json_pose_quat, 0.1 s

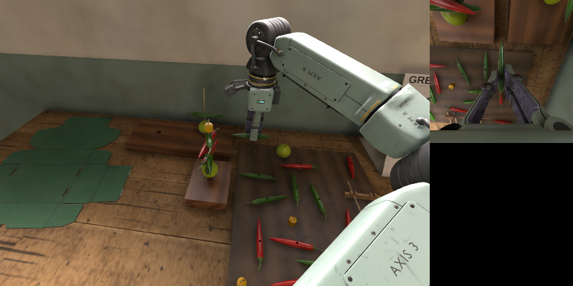R 720 -27 997, 0 0 -100, 100 5 0, 12. Base. Camera 240 12 1358, 75 11 -65, 15 -99 0
{"arm": {"position": [0.720, -0.027, 0.997], "rotation": [0.002, -0.688, -0.726, 0.001], "gripper": 0.012}, "base": [0.000, 0.000, 0.000]}

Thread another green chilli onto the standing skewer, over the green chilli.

{"arm": {"position": [0.743, 0.007, 1.041], "rotation": [0.002, -0.665, -0.747, 0.001], "gripper": 0.009}}
